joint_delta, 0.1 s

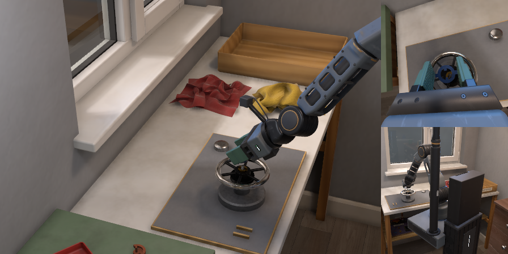R joints 3 22 124 51 -20 146, 561 -74 156, 70 -30 -65, -40 -92 -1, 47. Torso joints 496. Base. Camera 649 1196 1018, 2 -85 -53, -100 -2 -1

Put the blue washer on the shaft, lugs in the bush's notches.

R509507518424489568477 B500500500
